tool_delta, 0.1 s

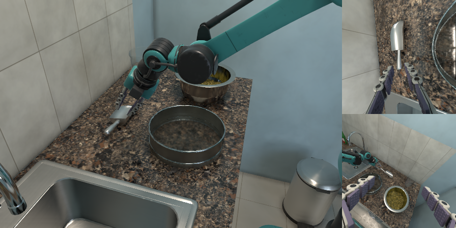R 313 23 933, -86 51 -2, -8 -9 99, 116. L -137 468 711, -44 83 34, 85 50 -12, 30. Camera 599, 1 57 82, 100 -1 0

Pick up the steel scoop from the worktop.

R500500500500500500500 L515497554493495512500
